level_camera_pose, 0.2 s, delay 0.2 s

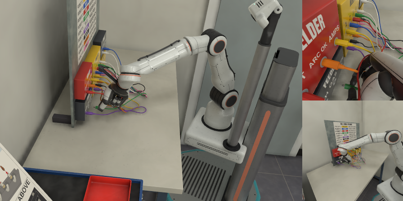R -149 870 1218, -48 85 -21, 9 28 96, 0, tips 23 52 155, 28 79 157, 9 64 88, -15 61 79, -31 59 72. Base. Camera 918, 6 55 84, 99 -11 0
R463718555452585479509528596000t500500500i500500500m500500500r500500500l500500500 B500500500

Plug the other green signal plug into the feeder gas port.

R463718554452585480509528596000t502507496i500492496l500500499
